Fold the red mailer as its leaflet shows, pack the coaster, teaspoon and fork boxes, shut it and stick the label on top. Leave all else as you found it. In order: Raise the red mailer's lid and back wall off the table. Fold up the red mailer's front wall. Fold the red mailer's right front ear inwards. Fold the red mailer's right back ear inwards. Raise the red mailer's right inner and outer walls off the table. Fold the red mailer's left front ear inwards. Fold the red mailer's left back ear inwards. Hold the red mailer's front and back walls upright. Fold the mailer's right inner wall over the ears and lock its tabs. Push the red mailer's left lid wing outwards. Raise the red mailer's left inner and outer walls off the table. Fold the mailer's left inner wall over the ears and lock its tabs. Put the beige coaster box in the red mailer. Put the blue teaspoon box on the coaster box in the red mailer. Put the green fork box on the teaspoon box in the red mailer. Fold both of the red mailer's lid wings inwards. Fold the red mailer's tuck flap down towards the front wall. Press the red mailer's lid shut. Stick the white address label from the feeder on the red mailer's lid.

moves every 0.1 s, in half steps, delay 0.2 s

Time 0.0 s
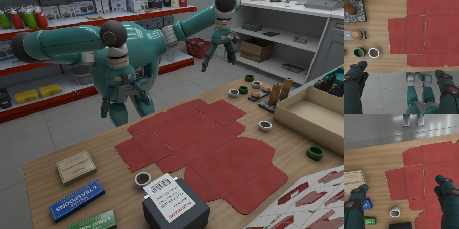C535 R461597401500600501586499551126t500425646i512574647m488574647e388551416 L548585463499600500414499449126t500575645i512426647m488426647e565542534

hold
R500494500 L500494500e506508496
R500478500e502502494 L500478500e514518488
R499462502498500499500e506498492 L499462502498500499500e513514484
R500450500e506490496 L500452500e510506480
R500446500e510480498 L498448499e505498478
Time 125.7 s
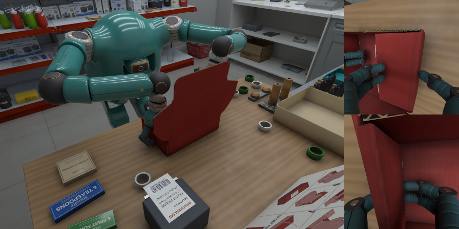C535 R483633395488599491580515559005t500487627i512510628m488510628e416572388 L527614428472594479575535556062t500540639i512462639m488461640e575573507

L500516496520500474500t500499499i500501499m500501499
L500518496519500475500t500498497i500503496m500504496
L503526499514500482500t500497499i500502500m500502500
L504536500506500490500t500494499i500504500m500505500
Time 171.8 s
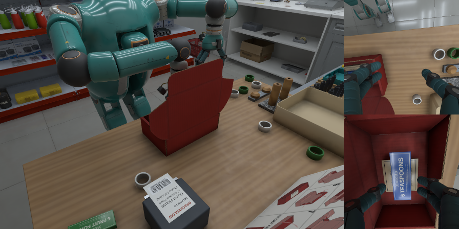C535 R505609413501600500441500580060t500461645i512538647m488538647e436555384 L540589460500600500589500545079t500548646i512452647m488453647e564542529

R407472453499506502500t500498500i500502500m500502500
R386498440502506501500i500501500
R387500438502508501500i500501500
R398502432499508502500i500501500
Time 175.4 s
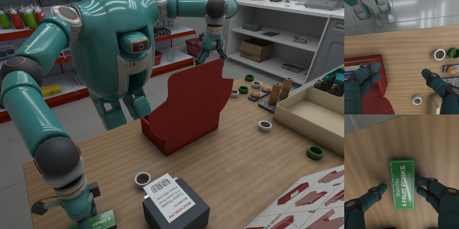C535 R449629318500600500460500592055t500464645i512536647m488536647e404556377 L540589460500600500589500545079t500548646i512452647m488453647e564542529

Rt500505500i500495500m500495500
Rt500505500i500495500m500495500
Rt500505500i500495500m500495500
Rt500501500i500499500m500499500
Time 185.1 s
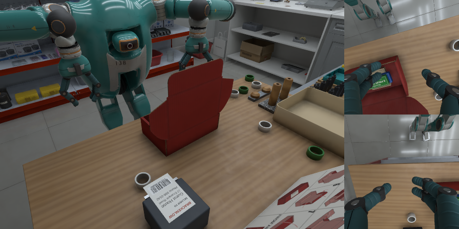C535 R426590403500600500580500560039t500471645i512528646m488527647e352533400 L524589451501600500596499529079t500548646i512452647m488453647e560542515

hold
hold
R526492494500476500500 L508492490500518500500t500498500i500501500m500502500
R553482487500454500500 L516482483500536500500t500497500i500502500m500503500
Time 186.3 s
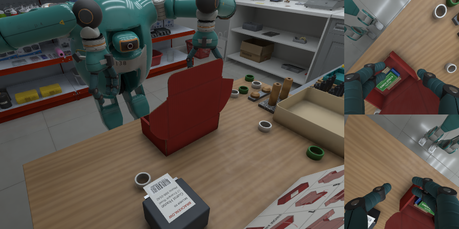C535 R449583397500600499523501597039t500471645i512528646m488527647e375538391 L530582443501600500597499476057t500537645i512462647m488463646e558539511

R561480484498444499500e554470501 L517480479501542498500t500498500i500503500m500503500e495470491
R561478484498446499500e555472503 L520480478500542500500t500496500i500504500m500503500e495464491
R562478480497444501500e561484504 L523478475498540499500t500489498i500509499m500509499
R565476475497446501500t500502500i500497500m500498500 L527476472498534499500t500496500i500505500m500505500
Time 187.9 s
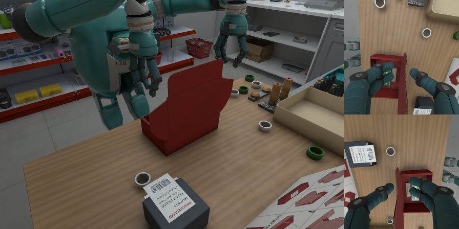C535 R483567377501600498442503581029t500476645i512523646m488523646e413529395 L549566424502600498564497423031t500525645i512477647m488477647e550528497

R509548493t500503500i500498500m500498500 L503548488t500497500i500503500m500503500
R503544497500500500500t500502500 L500544496t500497499m500502499
R500536500t500507498i500495499m500495499 L500536500t500493498i500506499m500505499
R500532500t500504500i500496500m500496500 L500532500t500498500i500501500m500501500
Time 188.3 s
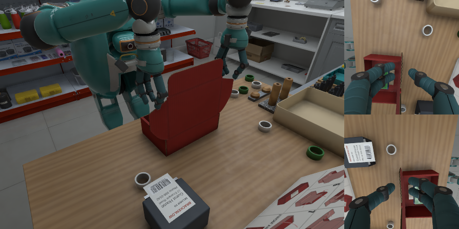C535 R487577375501600499442501581024t500479645i512520646m488521646e416534395 L549576420501600499564499423024t500521645i512480646m488480646e549533494

R501526498t500502501 L501526498t500496499i500504499m500504499
R500514500t500501500i500499500m500499500 L500514500t500500502i500501501m500501501
Rt500509497i500493498m500494498e498494499 L500504500t500498500i500503500m500502500
Rt500502499i500499500m500499500 Lt500491497i500507498m500507498e499492502
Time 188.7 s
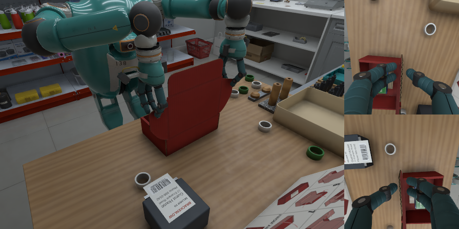C535 R487584374501600499442501581017t500483645i512517646m488517646e415537395 L549583420501600499564498423017t500517644i512483646m488483646e549537494

R500500500t500504499i500497500m500497500 Lt500499500i500501500m500501500
Rt500500502i500499501m500499501 Lt500496499i500504499m500503499
Ri500498501m500498501 Lt500500502i500502501m500501501
Rt500501502i500497501m500497501 Lm500502501
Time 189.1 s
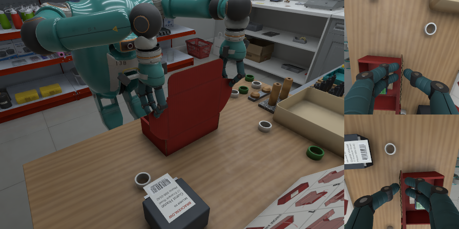C535 R487584375501600499442502581010t500487643i512514645m488514645e415536395 L549583420501600499564498423007t500512643i512488645m488487645e549536494

Rt500503501i500496501m500497501 Lt500499501i500503501
Rt500505500i500495500m500496500 Lt500497501i500504501m500503501
Rt500506500i500495500m500495500 Lt500496500i500504500m500504500
Rt500500499i500494500m500495500 Lt500496500i500502500m500505500
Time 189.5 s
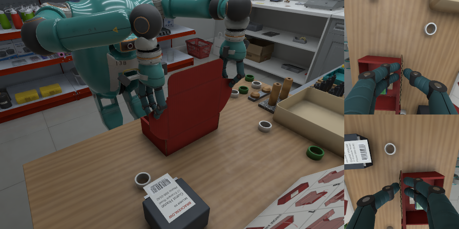C535 R487584375501600499442501581006t500489646i512511647m488512647e415537395 L549584420501600499564498423006t500512645i512490646m488488646e549536494

Ri500499500m500495500 Lt500500501i500500499m500505500
Rt500507497i500496498m500497498 Lt500496498i500504498m500503498
Rt500515494i500493496m500494496 Lt500489494i500509496m500507496
Rt500520490i500488494m500490494 Lt500483491i500513495m500511494
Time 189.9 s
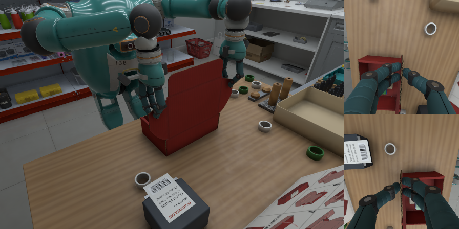C535 R487584375501600499442501581001t500489646i512507647m488507647e415536395 L549584420501600499564498423001t500509646i512491647m488491647e549536494

Rt500518491i500487494m500488495 Lm500512495
Rm500488495 Li500513495m500512495
hold
hold
R498500506500514500500 L497500503499484502500
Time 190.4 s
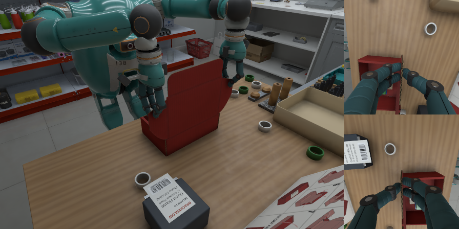C535 R487584374501600499442501581000t500493645i512508647m488507646e415537395 L549584420501600499564498423000t500507645i512493646m488492646e549536494

R495500511500532500500 L492500508499468502500
R494500515501548498500 L486500512499454502500
R494500519501558498500 L484500513500442500500
R495500524501562498500 L480500511500438500500
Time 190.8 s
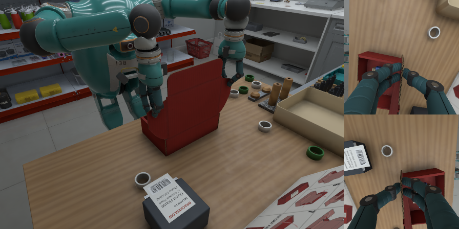C535 R486584376500600499456501590000t500493645i512507647m488508646e414537394 L548584421501600499575499434000t500508645i512494646m488492646e550537495

R498500525503564499500m500486494 L479500509499438502500
R501500524503566499500 L477500503499438502500e503498503
R505500524501566498500e500498500 L476500501499438502500e500496500
R508500523503564497500e502498501 L475500498498438504500
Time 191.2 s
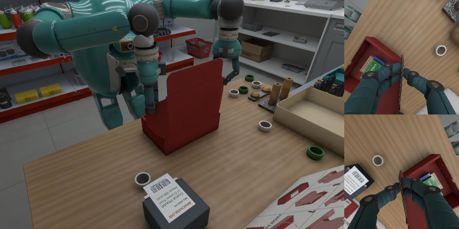C535 R484584380500600499501501600000t500493645i512506646m488509647e412538394 L545584424501600499597499475000t500508645i512494646m488493646e551538497

R510500522506564496500e502502501 L476500496498438506500
R511502520509564493500e500508500 L476502495498438510500
R514500519512564492500e496510498 L476500495496438514500
R515502515514564488500e491510496 L478500491491438516500
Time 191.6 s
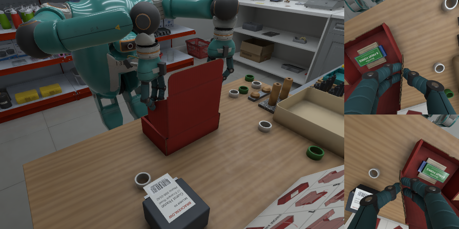C535 R486584385502600501548499588000t500492645i512506646m488508647e412538394 L540584424499600498598501522000t500508645i512494646m488493646e551538497

R515502515512560486500 L480502492489440517500
R511504515510552480500 L481504494487450516500
R506508516509540478500 L482506497483462515500
R498512516504520474500 L482510506476478512500
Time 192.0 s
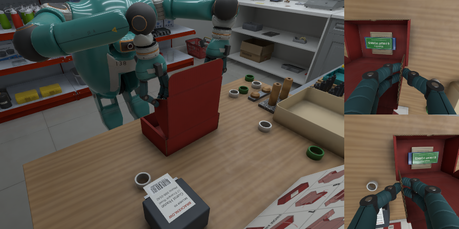C535 R489584389512599506581486557000t500493645i512506646m488508647e409540393 L536584422490599490577514562000t500508645i512494646m488493646e553540499

R492514520499506471500 L481514514469494507500
R484520524493498469500 L480518522466502503500
R479524526492496466500t500515493i500486493m500487493 L480524528466506503500i500514493m500510496e527526581
R476530527489494465500 L479528530463506500500
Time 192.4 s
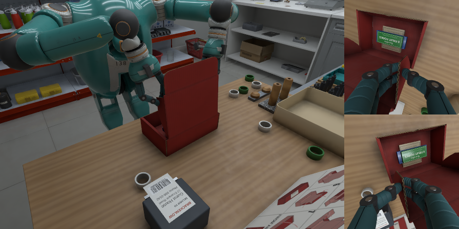C535 R488586393532594505584469545000t500493645i512508647m488508647e398546391 L532586424487594470567531567000t500507645i512492647m488493646e558545510

R478534528485492463500 L479532530460506497500
R479538526483492467500 L478538528463508495500
R479540524484492470500 L480540526466508494500t500487494i500516492m500510495
R484540522482494475500 L482540523472506490500
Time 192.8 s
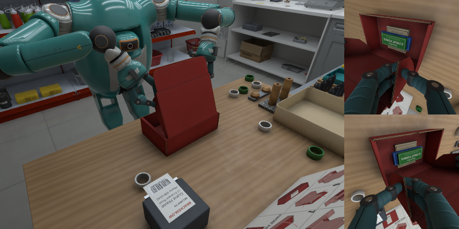C535 R483591399556583497572453552000t500494644i512509647m488508646e380553391 L528591430487583445570547554000t500507644i512492647m488493646e563551528

R486540518481496479500i500483492 L483540519475504487500
R489538515483496484500 L486538514479504487500
R490536513486498488500 L488538512483504489500
R491534511486498488500 L491536511484502491500i500517491m500512495
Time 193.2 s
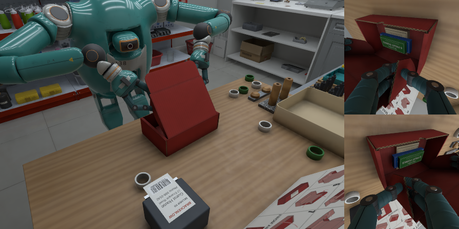C535 R480599403570571489561449561000t500494644i512509648m488509646e367560395 L525598434491571430575551542000t500506644i512491648m488492646e563558541

R490532509486496488500t500513494i500482490m500485493 L494532510486502492500
R491528505487496490500 L496530509488504488500
R493524506486496492500 L497526507489504489500
R496520505489496495500 L497522507493504491500
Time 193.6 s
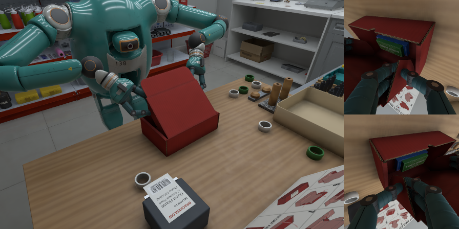C535 R478605405576562482556451567000t500494644i512509648m488509646e361568399 L523604437496562422580549535000t500506644i512491648m488492646e562565547

R497514503492496499500 L498516504497504492500
Lt500489495i500518490
L497508501
hold
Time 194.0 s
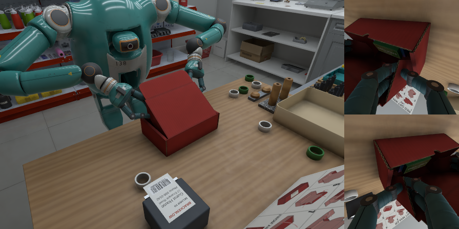C535 R477608405578558478553455572000t500494644i512509648m488509646e358572402 L523607438498558419584545530000t500506644i512491647m488491647e560570551

Rt500512495
L500500500500500500500
hold
hold
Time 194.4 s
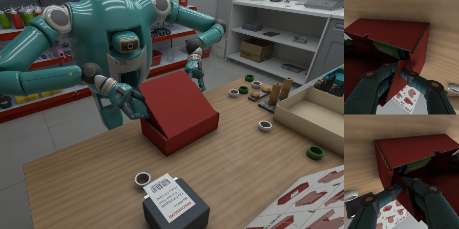C535 R477608405578558478553455572000t500494644i512509648m488509646e358572402 L523607438498558418584545530000t500506644i512492647m488491647e560570551

hold
L500500500500500500500
Lt500490496i500518490m500513493
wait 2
Rt500511496 Lm500513494
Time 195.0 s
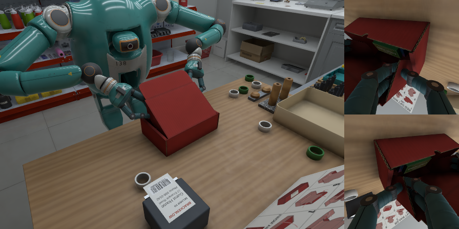C535 R477608405578558478553455572000t500494645i512509648m488509646e358572402 L523607438499557418584545531000t500506644i512492647m488491646e560571551

Rt500505498i500491496m500493497 Lt500495498i500509496m500506497
Rt500500499i500501500m500500501 Lt500501500i500499500m500500501
Rt500498500i500502500m500502500 Lt500502500i500498500m500499500
R500504500t500497500i500503500m500503500 Lt500503500i500497500m500497500
Rt500496500i500503499m500504499 Lt500504500i500497499m500496499
Rt500494500i500505499m500505499 Lt500506501i500495500m500495500
Rt500493501i500504499m500502500 Lt500506501i500496499m500497500
Rt500496501i500501500 Lt500505501i500498499m500499500
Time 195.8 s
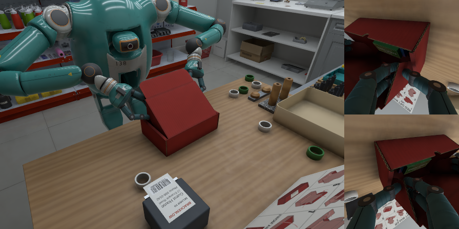C535 R477608406578559479553455572005t500490645i512512648m488512647e358572402 L523607438499557418584545530005t500510644i512489647m488488647e560570551

R479490498500492500500t500495501i500503500m500503501 L503494514502504501500t500504501i500497500m500498500
R448474494500482500500t500499500i500501500m500501500 L507482535504508502500t500502501i500499500
R443474491500478500500t500495500i500505500m500505500 L509482541502510501500t500503500i500497500m500497500
R463488489502480501500 L509494525500512500500
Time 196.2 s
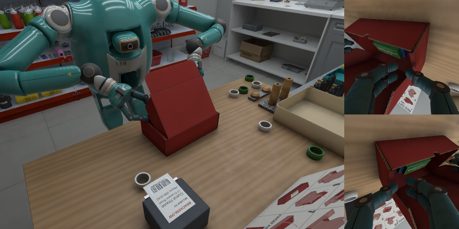C535 R475608405579559481551455573014t500484645i512515647m488515647e356570402 L523607439498558419584545530014t500516645i512485646m488485647e560569552

R482500486502482501500i500503500 L512500512500512500500t500502500m500498500
R486502486502484501500 L514500508500512500500m500499500
R484502487502484501500e497442497 L513500510500512500500
R482500486502484501500 L511500511500512500500
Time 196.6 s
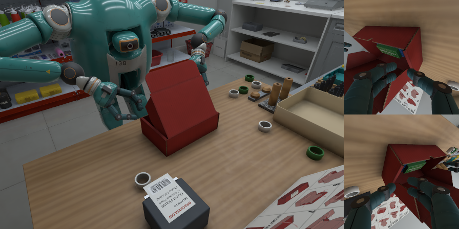C535 R467604404581559493540455580023t500479645i512520647m488519647e347553402 L525604445491558419586545523020t500519645i512482646m488482647e561559559

R482500486502484501500 L513500510502512501500
R485500483500488500500 L514500508500510500500
R492498488 L509498504500506500500e498496510
R497500497500496500500e503490499 Le495526511
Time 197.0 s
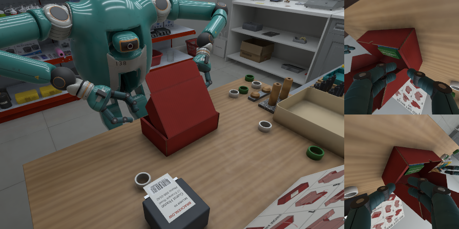C535 R463604401580559504530454583024t500479645i512520647m488520647e347541402 L528604447484559421588545515020t500519645i512482646m488482647e562551561

Le493540512
R502500501500500500500 L500502500e491546511
Le488546512
Le486552512
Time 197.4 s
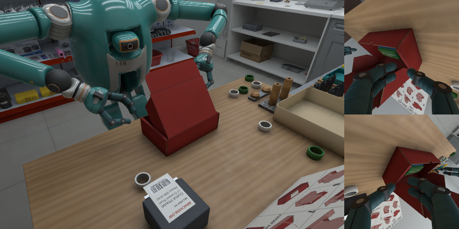C535 R462604399581559507527454585024t500479645i512520647m488520647e347538402 L529604448481559421588545513020t500519645i512482646m488482647e561554564

Le484556508
L502502501e481562509
R499500497504500502500t500497500i500503500m500503500 L507500503500504500500t500502500i500498500m500498500e483544510
R496500490513502505500 L520500515502516501500e498492516
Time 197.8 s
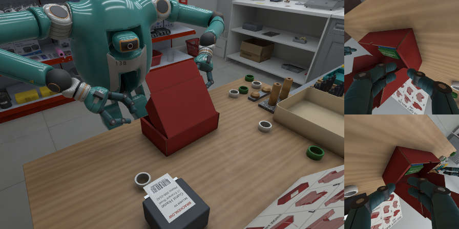C535 R462604399581559506527454584024t500479645i512520647m488520647e347538402 L529604448481559421588545513020t500519645i512482646m488482647e558565566

R494498482522502509500 L532494522502522501500t500503500i500497500m500497500e508458518
R495496485530504512500t500496500i500504500m500504500 L529482519507506505500i500497500e510456513
R497494486534510512500t500497500m500503500 L514470512513484510500t500503500i500497500m500497500
R500494485536514513500t500494500i500506500m500506500 L503464508518468514500t500503500i500497500m500497500
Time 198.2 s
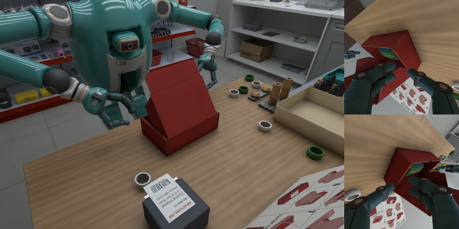C535 R461604398578561511530447580029t500476646i512522647m488522647e347539402 L532603451473560424589546505024t500521645i512480647m488480647e557566569

R500496485535514515500t500497500i500503500m500503500 L500466504520462515500t500503500i500497500m500497500
R502496486535514515500t500494500i500506500m500506500 L501466503519462512500t500503500i500497500m500497500
R504496486535516515500t500498500i500503500m500503500 L501464503519462512500t500503500i500497500m500497500
R502496486535516515500t500494500i500507500m500507500 L500464504520460515500t500503500i500497500m500496500
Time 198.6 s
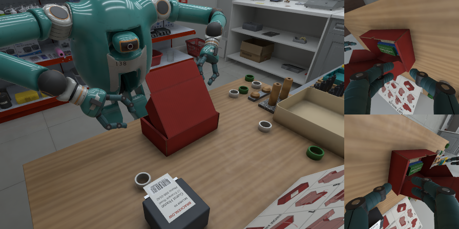C535 R461603395573565521542432561039t500471646i512527647m488527647e349540400 L534596453482566427581552527031t500525645i512477647m488477647e559559569

R501498487535514515500t500497500i500503500m500503500 L498464504520460515500t500503500i500497500
R502496486536514513500t500493500i500507500m500507500 L499466502521462513500t500503500i500496500m500497500
R502496486536514513500t500497500i500503500m500503500 L499466502521462513500t500503500m500497500
R502498486535516515500t500493500i500507500m500507500 L499464502520462515500t500503500i500496500m500497500
